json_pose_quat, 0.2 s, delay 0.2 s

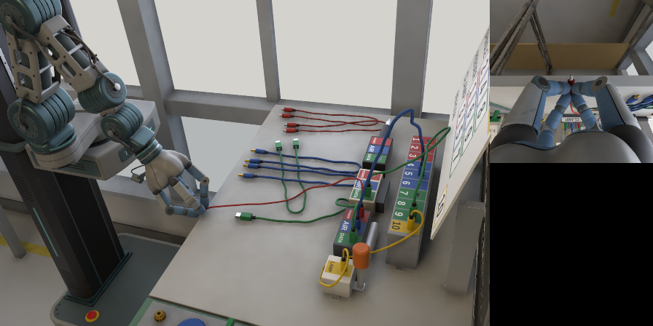R 465 -165 879, 56 0 -83, 59 71 40, 8, tips 0 -15 155, 14 0 155, 0 12 155, -13 0 154. Base. Camera 983 -900 1634, -37 72 -59, 92 38 -12
{"arm": {"position": [0.465, -0.165, 0.879], "rotation": [0.272, 0.367, 0.883, 0.112], "gripper": 0.008, "thumb": [0.000, -0.015, 0.155], "index": [0.014, 0.000, 0.155], "middle": [0.000, 0.012, 0.155], "ring": [-0.013, 0.000, 0.154]}, "base": [0.000, 0.000, 0.000]}

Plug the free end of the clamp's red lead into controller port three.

{"arm": {"position": [0.468, -0.165, 0.878], "rotation": [0.267, 0.366, 0.885, 0.111], "gripper": 0.011, "thumb": [0.000, -0.016, 0.156], "index": [0.014, 0.000, 0.156], "middle": [0.000, 0.014, 0.156], "ring": [-0.016, 0.000, 0.156]}}
